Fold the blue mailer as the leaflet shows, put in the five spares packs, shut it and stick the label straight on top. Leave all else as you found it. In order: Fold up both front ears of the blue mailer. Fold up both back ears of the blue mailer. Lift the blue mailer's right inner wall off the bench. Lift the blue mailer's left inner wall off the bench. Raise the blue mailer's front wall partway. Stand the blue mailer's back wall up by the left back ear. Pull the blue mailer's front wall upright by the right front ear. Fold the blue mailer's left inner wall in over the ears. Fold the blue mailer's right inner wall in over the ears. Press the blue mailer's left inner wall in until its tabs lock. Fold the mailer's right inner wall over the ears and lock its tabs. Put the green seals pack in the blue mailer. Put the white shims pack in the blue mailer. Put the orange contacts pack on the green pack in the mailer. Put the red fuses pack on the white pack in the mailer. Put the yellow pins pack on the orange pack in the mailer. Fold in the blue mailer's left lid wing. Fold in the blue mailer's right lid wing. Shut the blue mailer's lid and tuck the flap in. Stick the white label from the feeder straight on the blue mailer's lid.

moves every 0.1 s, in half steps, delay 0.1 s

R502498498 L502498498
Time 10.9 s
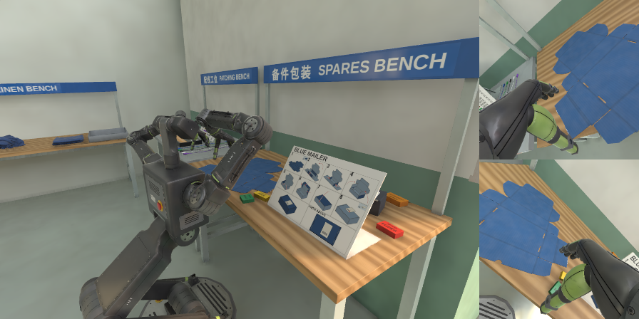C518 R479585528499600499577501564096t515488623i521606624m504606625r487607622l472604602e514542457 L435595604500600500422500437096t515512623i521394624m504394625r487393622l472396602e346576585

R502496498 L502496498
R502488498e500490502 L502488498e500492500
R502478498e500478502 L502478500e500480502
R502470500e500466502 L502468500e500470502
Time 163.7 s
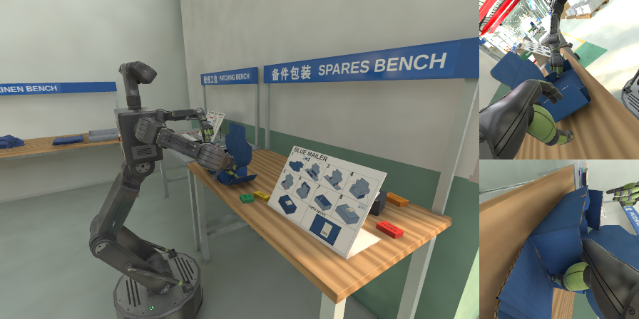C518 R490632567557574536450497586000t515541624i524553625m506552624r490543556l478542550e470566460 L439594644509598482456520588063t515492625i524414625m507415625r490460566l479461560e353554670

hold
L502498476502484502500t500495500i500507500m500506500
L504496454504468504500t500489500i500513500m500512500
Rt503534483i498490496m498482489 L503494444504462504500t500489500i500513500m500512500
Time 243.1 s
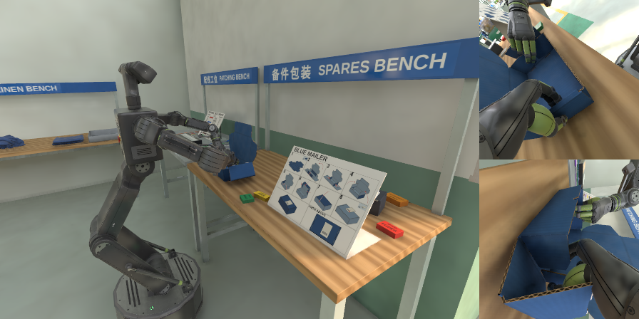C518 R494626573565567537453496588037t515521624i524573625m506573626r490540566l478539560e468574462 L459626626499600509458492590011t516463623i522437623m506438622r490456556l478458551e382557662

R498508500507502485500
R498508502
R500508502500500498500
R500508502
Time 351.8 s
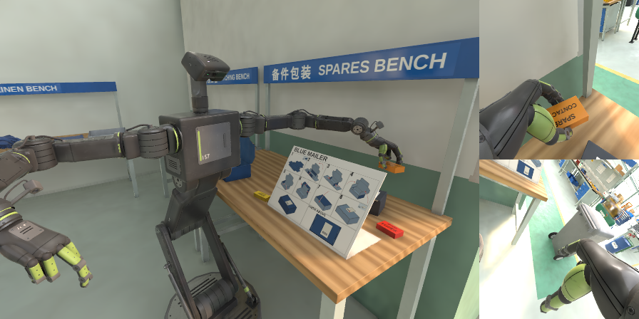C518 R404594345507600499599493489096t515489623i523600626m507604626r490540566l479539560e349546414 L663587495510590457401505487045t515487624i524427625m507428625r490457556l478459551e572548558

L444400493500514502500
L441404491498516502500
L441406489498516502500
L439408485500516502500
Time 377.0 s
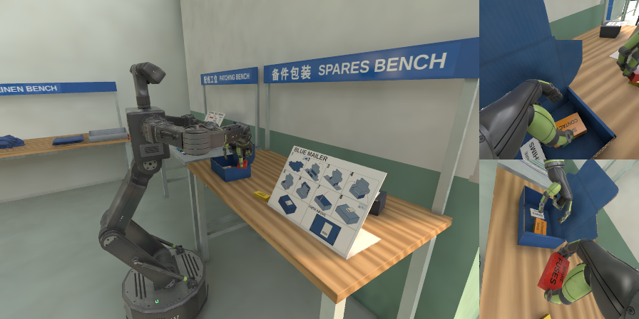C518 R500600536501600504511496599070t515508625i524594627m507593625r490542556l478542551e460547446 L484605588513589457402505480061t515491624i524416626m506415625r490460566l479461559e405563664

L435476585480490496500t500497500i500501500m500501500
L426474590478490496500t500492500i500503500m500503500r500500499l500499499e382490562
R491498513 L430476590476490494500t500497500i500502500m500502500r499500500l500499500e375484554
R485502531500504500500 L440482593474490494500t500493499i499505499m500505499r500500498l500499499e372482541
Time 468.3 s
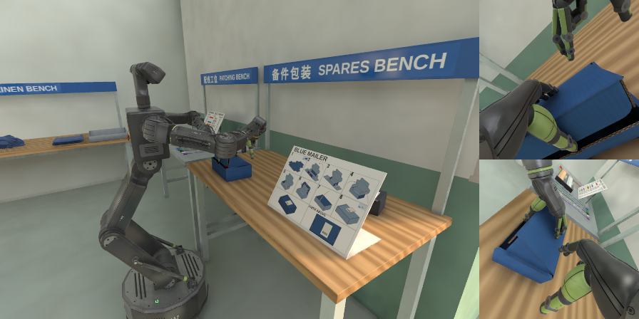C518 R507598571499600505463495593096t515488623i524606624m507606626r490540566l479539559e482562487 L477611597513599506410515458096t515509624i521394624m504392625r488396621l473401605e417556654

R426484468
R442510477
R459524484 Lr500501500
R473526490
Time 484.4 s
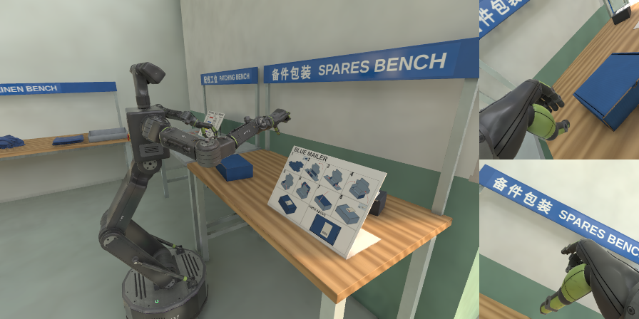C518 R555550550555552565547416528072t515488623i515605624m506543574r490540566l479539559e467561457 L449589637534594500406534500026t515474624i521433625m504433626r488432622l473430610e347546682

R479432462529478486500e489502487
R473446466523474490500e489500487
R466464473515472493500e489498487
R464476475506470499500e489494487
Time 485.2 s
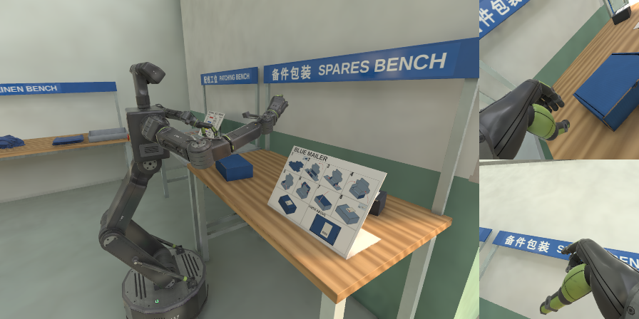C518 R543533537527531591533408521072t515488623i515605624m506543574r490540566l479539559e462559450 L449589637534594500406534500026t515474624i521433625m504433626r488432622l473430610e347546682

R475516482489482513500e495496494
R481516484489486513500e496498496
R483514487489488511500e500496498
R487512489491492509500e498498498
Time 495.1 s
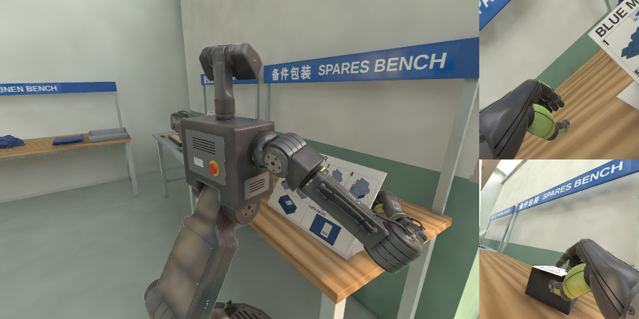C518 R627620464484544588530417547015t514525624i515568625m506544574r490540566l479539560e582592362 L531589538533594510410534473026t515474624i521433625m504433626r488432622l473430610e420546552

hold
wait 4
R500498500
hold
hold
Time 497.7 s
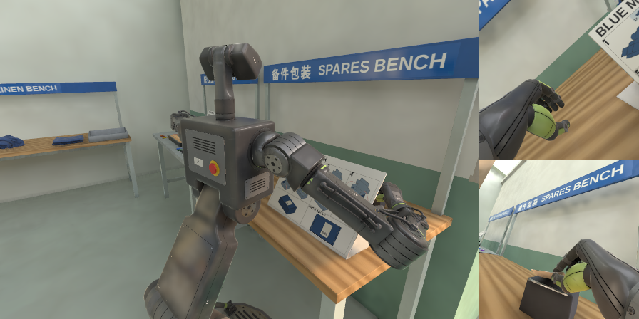C518 R629609465484544588530417547000t515539624i517550625m506544571r490540563l479539557e584586360 L531589538533594510410534473026t515474624i521433625m504433626r488432622l473430610e420546552

R523442508t501503499i501496499m500500497r500500497
R532430507m500500497r500501498l500501498
R534424499t501504499
R535426491r499502499
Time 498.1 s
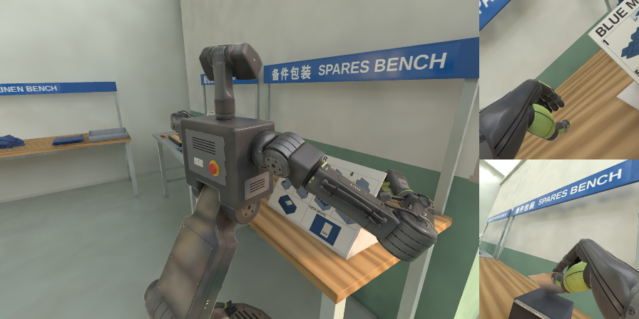C518 R635596467484544588530417547000t515539624i517550625m506544567r491540559l479541554e589580361 L531589538533594510410534473026t515474624i521433625m504433626r488432622l473430610e420546552

R535426485
R534430481
R523450486
R513472493
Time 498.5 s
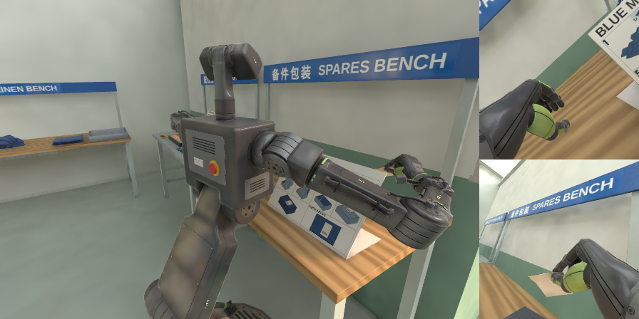C518 R643582464484545588530417547000t515539624i517550625m506544566r490542559l479541553e592573360 L531589538533594510410534473026t515474624i521433625m504433626r488432622l473430610e420546551

R504488498
hold
hold
hold
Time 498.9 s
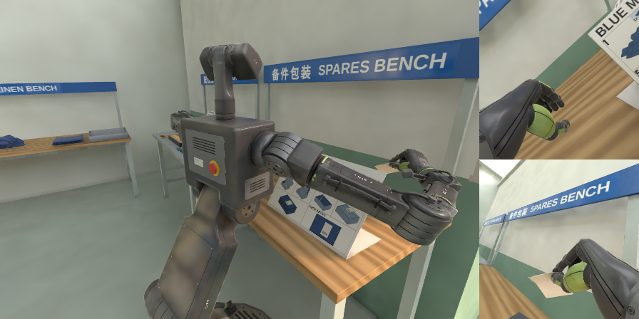C518 R644580464484545588530417547000t515539624i517550625m506544566r490542559l479541553e592573361 L531589538533594510410534473026t515474624i521433625m504433626r488432622l473430610e420546552

hold
R496498500
Rt502505498r500500501l500500501
R496496500
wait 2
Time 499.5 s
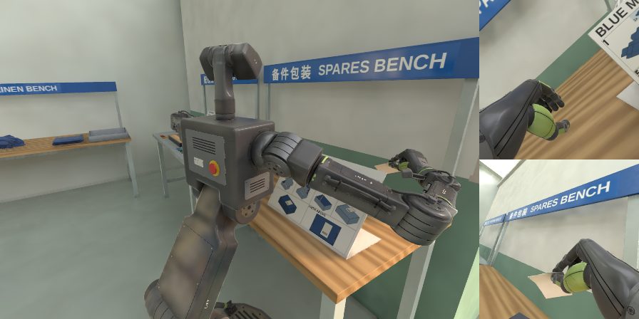C518 R644580464484545588530417547000t515539624i518550625m506544566r490542560l478541554e592573361 L531589538533594510410534473026t515474624i521433625m504433626r488432622l473430610e420546552

hold
R511452489
R524406482
R524384478
R513388483i500497499
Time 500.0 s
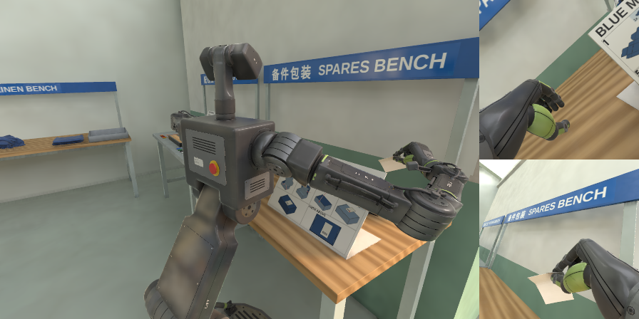C518 R647570462485544588530417547000t515539624i518550625m506544566r490542560l478541554e593568360 L531589538533594510410534473026t515474624i521433625m504433626r488432622l473430610e420546551

R501386488
R489382493
R482382496502500498500
R484388497
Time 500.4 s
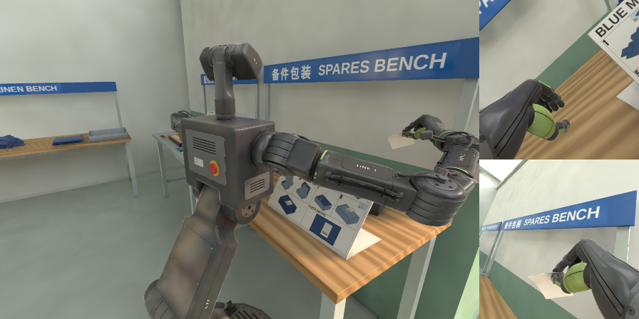C518 R648543459485545588530417547000t515539624i517550625m506544566r490542560l478541554e595557359 L531589538533594510410534473026t515474624i521433625m504433626r488432622l473430610e420546552

R488426499
R494464499
hold
hold
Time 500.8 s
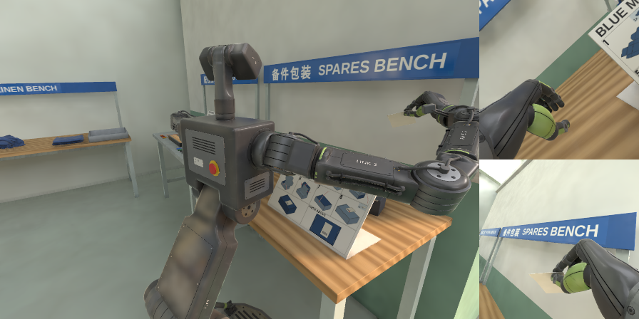C518 R647530459485544588529417547000t515539624i517550625m506544566r490542560l478541554e596554360 L531589538533594510410534473026t515474624i521433625m504433626r488432622l473430610e420546552

hold
hold
hold
B499503499
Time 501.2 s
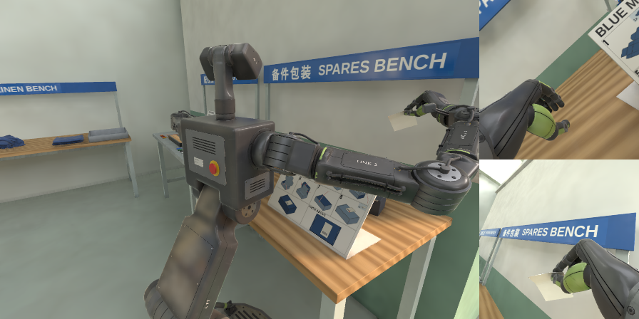C518 R647530459485544589530417547000t515539624i517550625m506544566r490542560l478541554e596554360 L531589538533594510410534473026t515474624i521433625m504433626r488432622l473430610e420546551

B498508497
B497515495
R490494503 B495521493
B493527491
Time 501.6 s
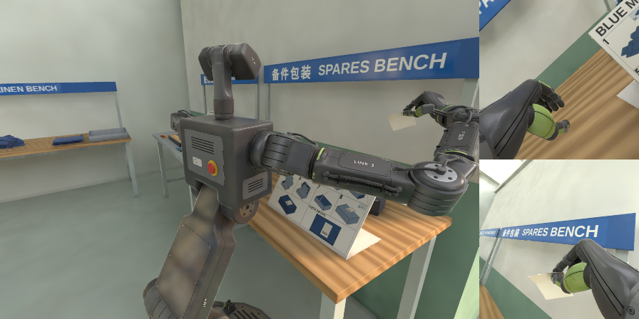C518 R645530459485544589530417546000t515539624i517550625m506544566r490542560l478541554e593554360 L530588539532594510410534474026t515474624i521433625m504433626r488432622l473430610e418546554

B492532489
R496496500500500500500 B492538488
B491542486
B489547484
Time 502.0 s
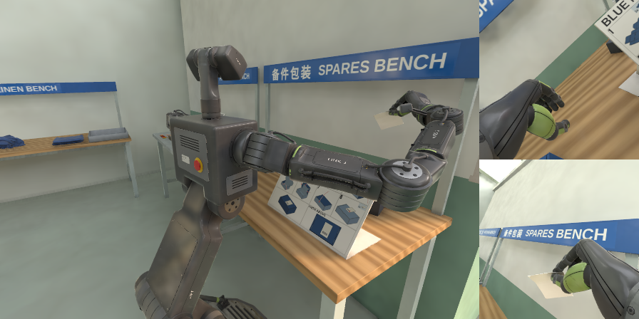C518 R633530462488544589531417545000t515539624i517550625m506544566r490542560l478541554e579554365 L521588546533594509409534476026t515474624i521433625m504433626r488432622l473430610e410546563

B488552482
B487556481
B487559480
B486562480
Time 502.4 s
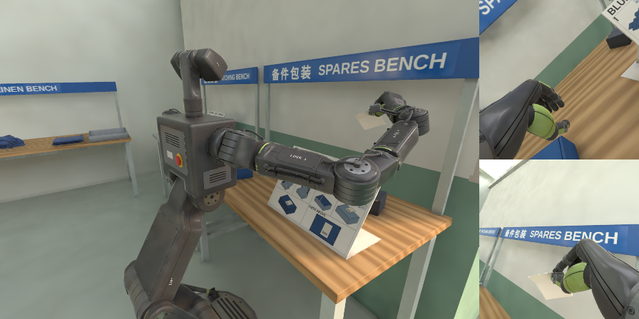C518 R617530467493544590534417544000t515539624i517550625m506544566r490542560l478541554e557554373 L509589557533594507408534481026t515474624i521433625m504433626r488432622l473430610e399546580

B485565478
B485567477
B485569477
B485570477
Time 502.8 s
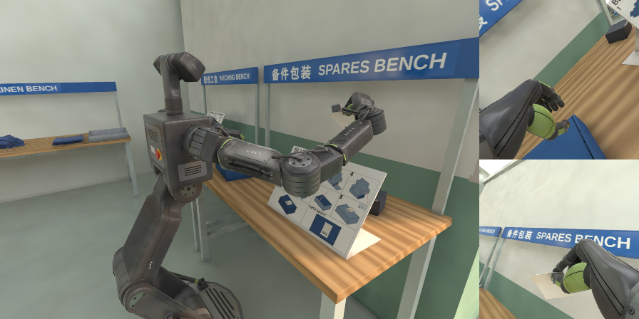C518 R593530476499544590537417541000t515539624i517550625m506544566r490542560l478541554e523554388 L492589573534594505407534488026t515474624i521433625m504433626r488432622l473430610e383546607

B484570476
B484569476
R498498498 B485569477
B485568478
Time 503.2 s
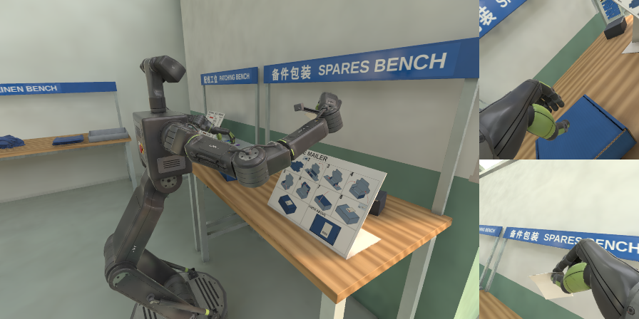C518 R570530487506544590540417538000t515539624i517550625m506544566r490542560l478541554e495554403 L476589590534594502406534495026t515474624i521433625m504433626r488432622l473430610e370546632

B485567478
B486564478
B487561479
B487558481
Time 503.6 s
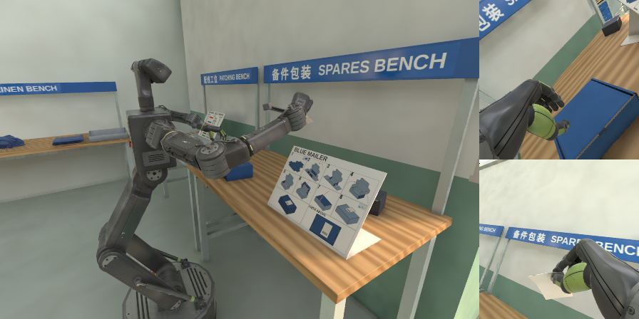C518 R550530498512544589542417536000t515539624i517550625m506544566r490542560l478541554e470554419 L463589607534594500406534501026t515474624i521433625m504433626r488432622l473430610e361546656

B487555482
B488551483
B489546484
B491541486
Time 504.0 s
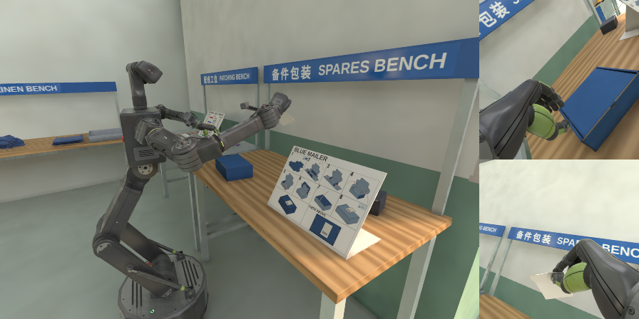C518 R536530507516544588544417534000t515539624i517550625m506544566r490542560l478541554e454554430 L454589620534594498406534505026t515474624i521433625m504433626r488432622l473430610e355546671

B492536488
B493530490
B494524491
B496519493
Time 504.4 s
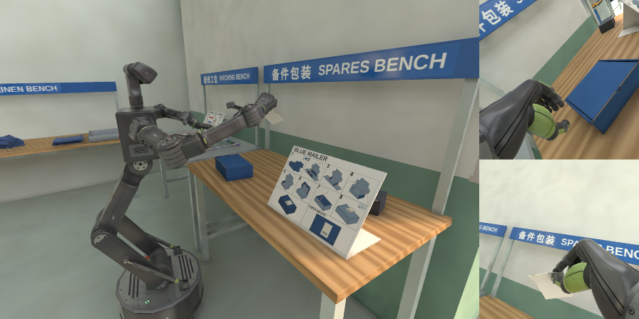C518 R524530515520544588545417532000t515539624i517550625m506544566r490542560l478541554e439554442 L448589632534594497406534509026t515474624i521433625m504433626r488432622l473430610e350546687

B497513496
B498507498
hold
hold
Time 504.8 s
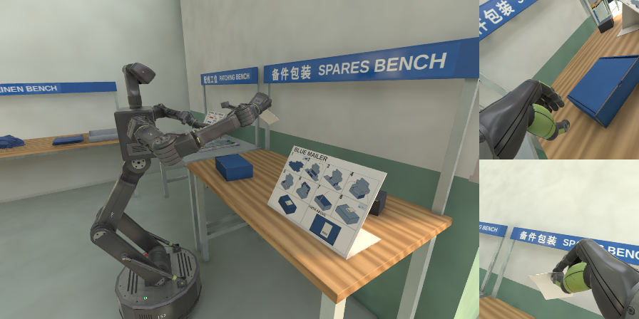C518 R521530517521544587545417531000t515539624i517550625m506544566r490542560l478541554e436554445 L446589635534594496407534510026t515474624i521433625m504433626r488432622l473430610e349546690

hold
hold
hold
hold
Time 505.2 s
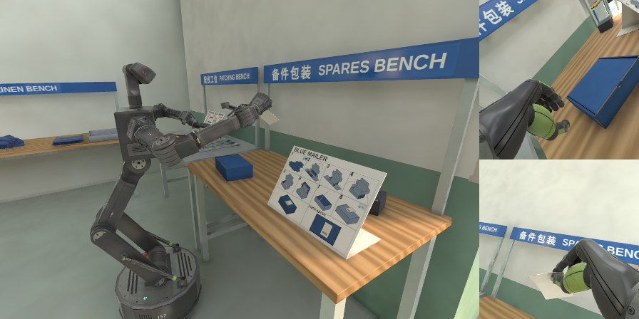C518 R522530516520544587546417531000t515539624i517550625m506544566r490542560l478541554e436554444 L446589634534594496407534510026t515474624i521433625m504433626r488432622l473430610e349546690

R479520536502504502500 L518504502504516504500
R462544571504508504500 L538510499505532508500
R455556586504510504500 L548512498505536510500
R455554584504510502500 L548512500505536510500
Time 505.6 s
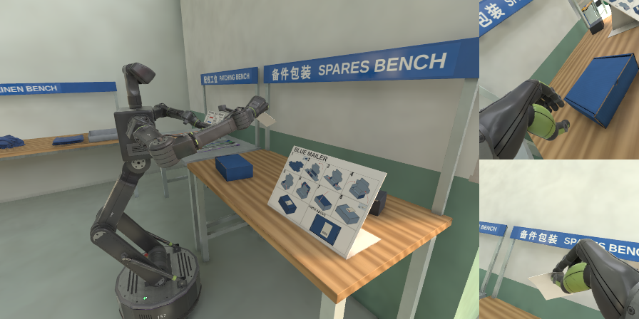C518 R517536526523543587548417528000t515539624i517550625m506544566r490542560l478541554e432556442 L451590634529596494408530525026t515474624i521433625m504433626r488432622l473430610e356544690

R455552584506510503500 L548510500507538511500
R455552584506510504500 L546512500507538511500
R455554582504510504500 L546512500507536509500
R453554582504510504500 L546512498507536509500
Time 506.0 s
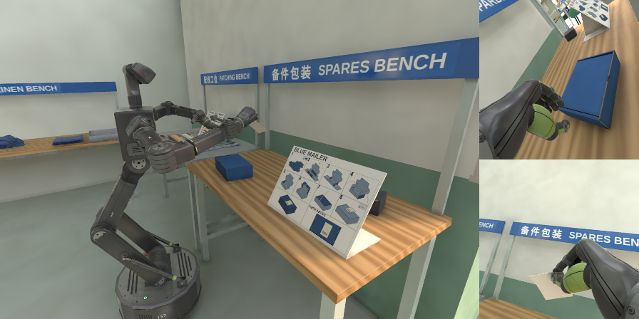C518 R509546542528541587552417522000t515539624i517550625m506544566r490542560l478541554e432561443 L461593634520598493415521547026t515474624i521433625m504433626r488432622l473430610e366541688

R455552582506508504500 L544510498505538510500
R455554582506508504500 L546510498505538510500
R457558581506508503500 L546512498507538509500
R459562577506506503500e507584561 L545512496507536509500
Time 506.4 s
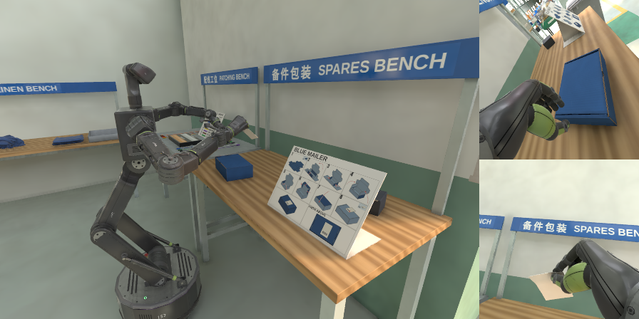C518 R498560562533538586556419515000t515539624i517550625m506544566r490542560l478541554e435580453 L472597634509599493432511572026t515474624i521433625m504433626r488432622l473430610e385544682

R462570569506504503500 L535508495505530508500
R463576563506502501500 L524504496504522504500
R463580561506500501500 L510502499502512502500
R465580561508500501500
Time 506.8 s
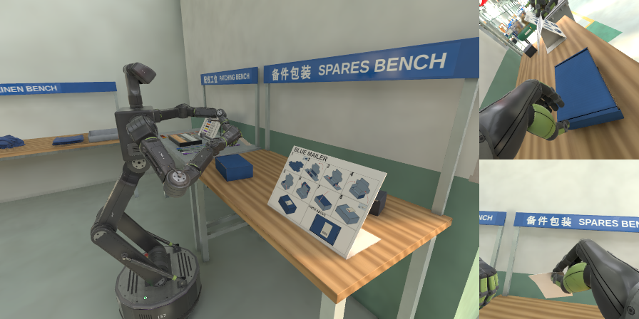C518 R490576577535535587557419510000t515539624i517550625m506544566r490542560l478541554e430601467 L479599633503600495447506585026t515474624i521433625m504433626r488432622l473430610e395546676

R467578559508500501500
R472570552506502503500 L498498500
R481542531
R493514509
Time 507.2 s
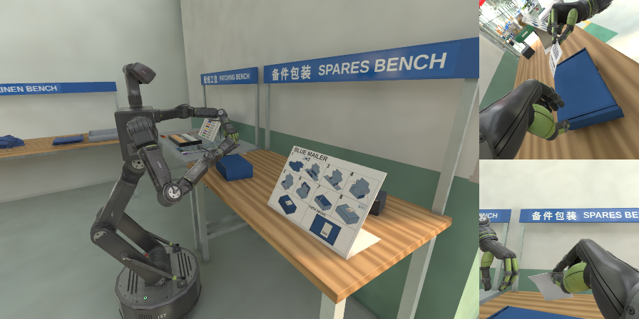C518 R484591589535531588559419505000t515539624i517550625m506544566r490542560l478541554e416617483 L479599633502600495448506585026t515474624i521433625m504433626r488432622l473430610e395546676

hold
hold
hold
hold
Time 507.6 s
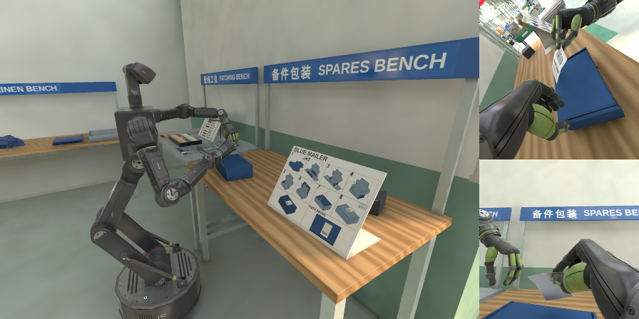C518 R484592590535531588559419505000t515539624i517550625m506544566r490542560l478541554e416617483 L479599633502600495448505585026t515474624i521433625m504433626r488432622l473430610e395546676

hold
R498496498
hold
hold
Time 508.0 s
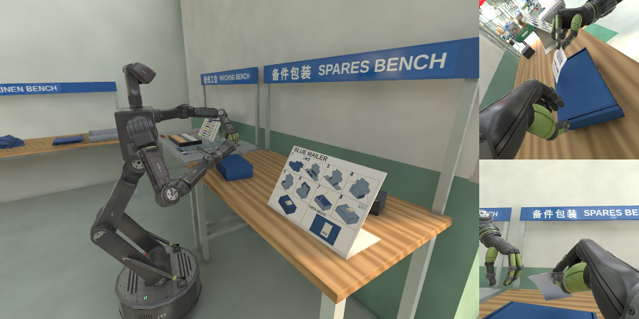C518 R484592590535531588559419505000t515539624i517550625m506544566r490542560l478541554e416617483 L479599633503600495448505585026t515474624i521433625m504433626r488432622l473430610e395546676

hold
R502516502512498497500
R506536503520498496500
R496550500518500502500
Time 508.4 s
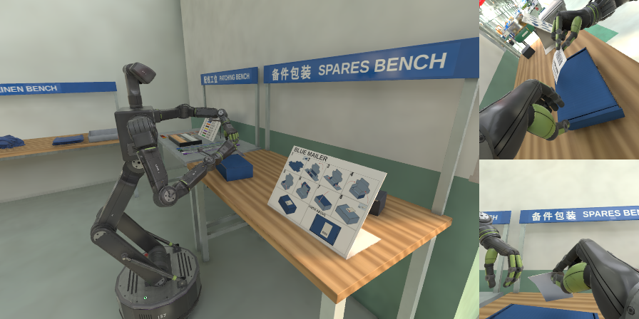C518 R484595590534524591557418500000t515539624i517550625m506544566r490542560l478541554e406623493 L479599633502600495448505585026t515474624i521433625m504433626r488432622l473430610e395546676

R488540497510500505500t502507498i500495498r500500499
R483532492503500508500t502506499i500496499m500501499l500500499
R481526488497500514500t502505499i500497499m500501500
R481522490490500519500l501500500
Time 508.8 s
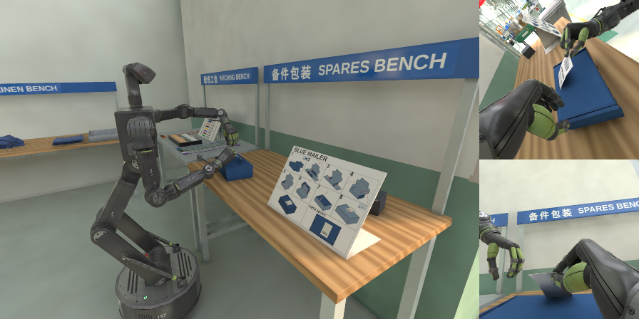C518 R481603589533523592562422497000t515539624i517551625m506544566r490542559l478541553e396625497 L479599633503600495448506585026t515474624i521433625m504433626r488432622l473430610e395546676

R483522492484498525500t502505498i501496498m500500501e571468402
R484522495480498524500i501495498e554474432 Le502494500
R489522493478498522500t502506498i501494498e602438412
R486522499476494524500t502504499i501495499m500500499l500500499e620422416
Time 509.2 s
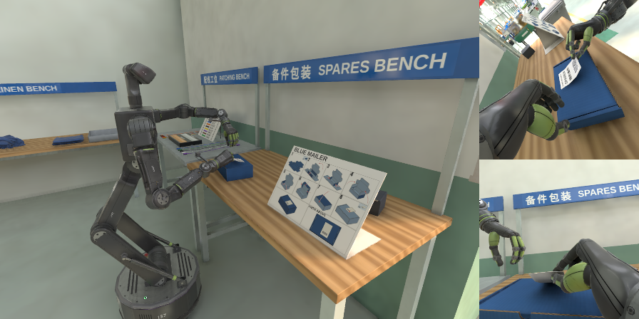C518 R477609589526540588575434508000t516540624i517551625m506544567r490542559l479541554e411617479 L479599633502600495448505585026t515474624i521433625m504433626r488432622l473430610e396546676

R497520490478496520500
R494512497487496513500
R496502498494500503500t501506498
R496498500498500500500t501506498i500497499
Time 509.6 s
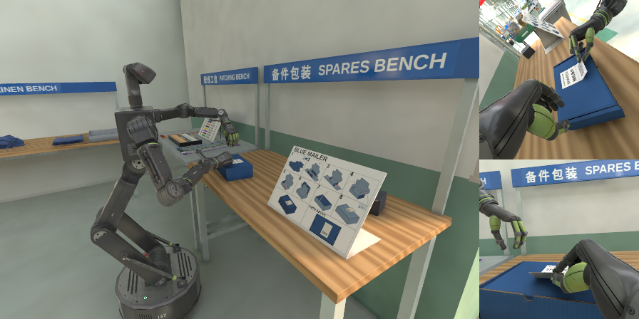C518 R477612587520551583581443515000t516538624i517550625m506544566r490542559l478541553e423608472 L479599633502600495448505585026t515474624i521433625m504433626r488432622l473430610e395546676

Rl500500501
Rm500500501 L501498494
L513508465
L524516432
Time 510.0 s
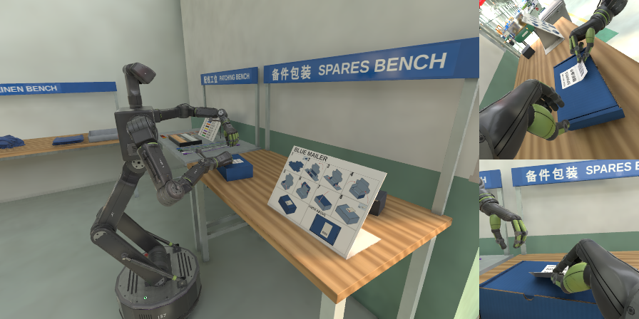C518 R477612587520552583581443516000t515539624i517550625m506544566r490542559l478541554e423608472 L480600631503600495448506585026t515474624i521433625m504433626r488432622l473430610e397546675

L527520414500498500500
L530520412e548502460
L527520418e546500458
L525520424
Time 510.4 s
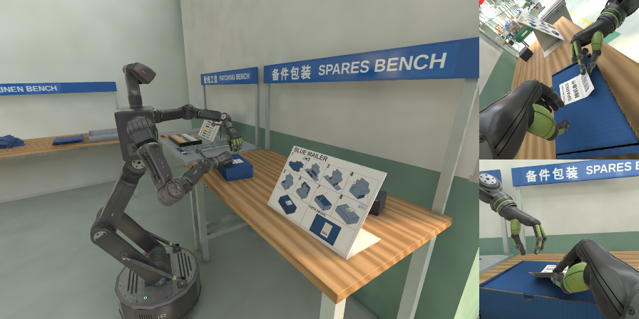C518 R477612587520552583581443516000t515539624i517550625m506544567r490542559l478541554e423608472 L487604612502600495447505585026t515474624i521433625m504433626r488432622l473430610e407547666

L518524433
L515526443
L509528461
L504528474
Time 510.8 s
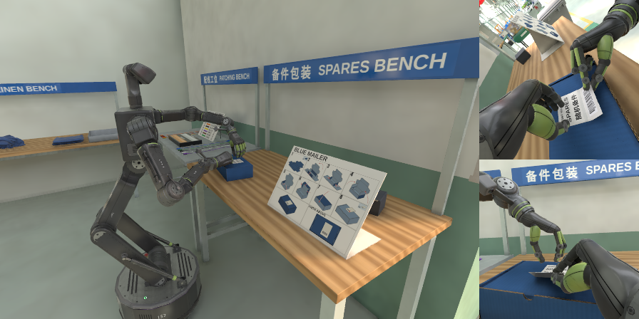C518 R477612587520552583581443516000t515539624i517550625m506544567r490542559l478541554e423608472 L491610600502600495447505585026t515474624i521433625m504433626r488432622l473430610e413550659

L501530490
L498526498
L498516502
L496518500502500500500t499500500
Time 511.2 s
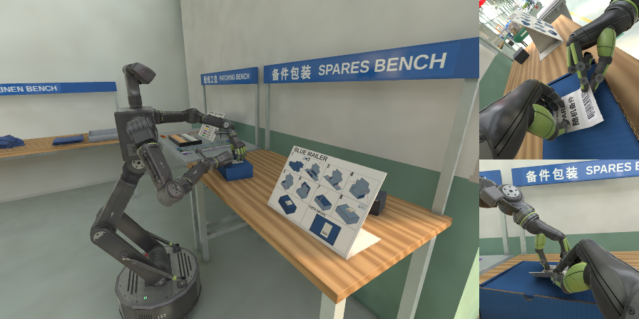C518 R477612587520552583581443516000t515539624i517550625m506544567r490542559l478541554e423608472 L491614599503600495447506584026t516474624i521433625m504433626r488432622l473430610e414552658

hold
Lt499500501
R500498500t502504499i500498499
R502496500t501501500i500499500 L496516502
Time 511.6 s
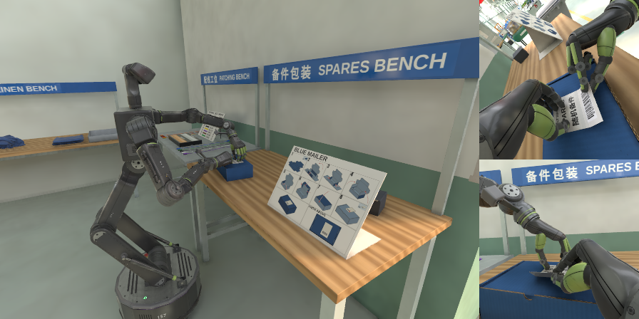C518 R477612587520552583581443516000t515539624i517550625m506544567r490542559l478541554e423608472 L491614599503600496446505584026t516474624i521433625m504433626r488432622l473430610e415552657

R504494500t500499500i500501500 Lt498500501
R504494500t500497500i500504501
R504494500t500495500i499506501
R504494500t500485500i497522501m500499503r500500502l500500502
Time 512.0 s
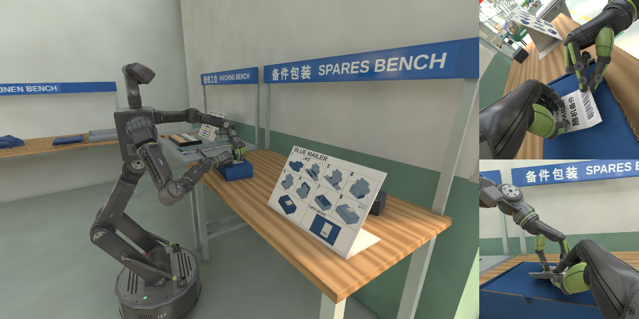C518 R478611587520552583581443516000t515535624i517550625m506544567r490542559l478541554e425608472 L491614599503600496446505584025t516473625i521433625m504433626r488432622l473430610e415552657

R504494500t500483499m500499505r500500503
R504494500t500484499i499513499m500500506r500500504l501498503 Lt498501500
R504492500t501490499m500500502l501498503
R504492500m500500502r500500502l501499503
